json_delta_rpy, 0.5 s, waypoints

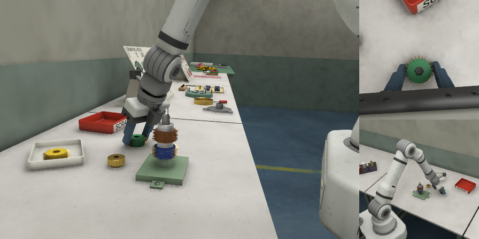R 616 48 20, 42 -11 -90, -27 -96 0, 52. Camera 196 607 254, 45 -86 -25, -88 -47 4

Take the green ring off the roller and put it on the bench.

{"arm": {"position": {"x": -0.1, "y": 0.3, "z": 0.5}, "rotation": {"roll": -0.1, "pitch": 0.0, "yaw": 0.0}, "grip": 0.60}}
